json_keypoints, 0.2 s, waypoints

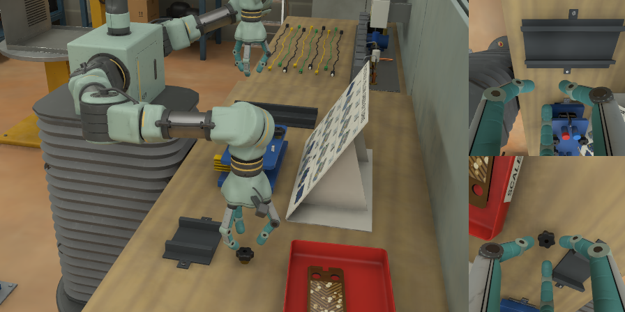R 512 -539 65, 0 0 -100, -100 -1 0, 44, tips 0 -30 146, 26 15 146, -26 15 146. L 369 163 175, 0 0 -100, 86 51 0, 43, tips 0 29 147, 26 -15 146, -25 -15 146. Base. Camera 687 -1395 692, -20 87 -46, 97 23 1
{"right": {"points": [511.7, -538.5, 184.6, 544.2, -538.6, 64.7, 480.2, -539.0, 64.5], "thumb": [0.0, -30.2, 146.1], "index": [26.1, 15.1, 146.5], "middle": [-25.7, 14.9, 146.1]}, "left": {"points": [369.6, 163.8, 294.9, 396.7, 179.2, 174.8, 342.1, 147.3, 175.1], "thumb": [0.0, 29.4, 146.5], "index": [26.0, -15.1, 146.4], "middle": [-25.4, -14.9, 146.4]}, "base": [0.0, 0.0, 0.000]}

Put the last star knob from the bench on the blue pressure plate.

{"right": {"points": [512.0, -536.1, 155.9, 544.9, -536.0, 36.0, 479.5, -536.1, 35.9], "thumb": [0.0, -30.7, 146.1], "index": [26.4, 14.9, 146.6], "middle": [-25.5, 15.6, 146.1]}, "left": {"points": [369.6, 163.9, 294.9, 396.8, 179.5, 174.8, 342.2, 146.9, 175.0], "thumb": [0.0, 30.1, 146.5], "index": [25.9, -15.4, 146.3], "middle": [-25.7, -15.2, 146.3]}, "base": [0.0, 0.1, 0.000]}
